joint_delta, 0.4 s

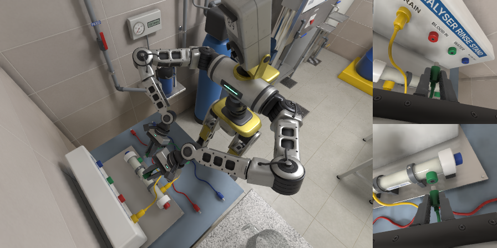R joints 99 32 -128 117 -152 59 118, 496 -110 68, 70 10 -71, 0 -99 -14, 18. L joints 105 30 -113 103 -133 41 113, 575 28 200, 70 -37 -61, 0 -86 52, 19. Torso joints 454. Base. Camera 653 303 911, -40 -42 -82, -76 65 4

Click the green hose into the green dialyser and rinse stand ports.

R485503516468508482472482 L497499500500496501503481 T502 B500500500
